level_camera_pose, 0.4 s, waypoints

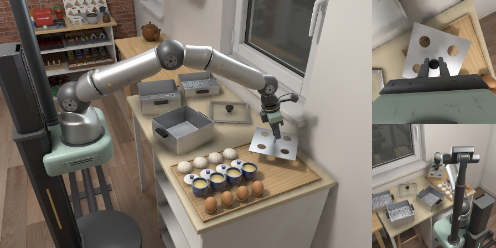R 353 716 1014, 30 95 1, 3 0 -100, 23. Base. Camera 837, 0 55 84, 100 1 0
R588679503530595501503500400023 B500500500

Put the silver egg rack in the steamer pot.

R553665517529595494478501402013
